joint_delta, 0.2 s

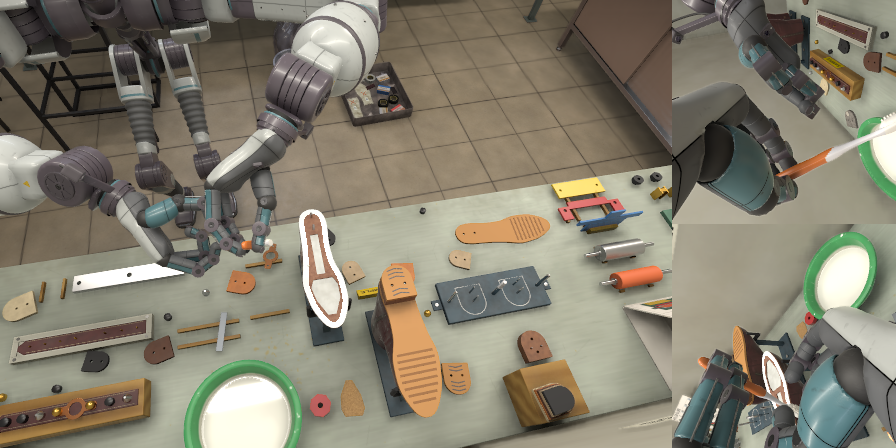R joints 128 28 -84 98 63 -34 151, 853 197 299, 11 99 -4, 80 -11 -59, 16, tips 24 33 133, 26 84 136, 9 54 93. L joints 142 57 -90 93 113 -40 -92, 911 242 347, 89 -7 -46, 13 99 9, 4, tips 20 -45 153, 31 -68 154, 6 -70 156. Torso joints 280. Base. Camera 1228 277 909, -48 16 -86, 27 96 3

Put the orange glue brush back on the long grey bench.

R499481506492475483525501t500499500i500500500m500500500 L516523484529520533557496t503473490i499514494m500510496 T498 B500500500
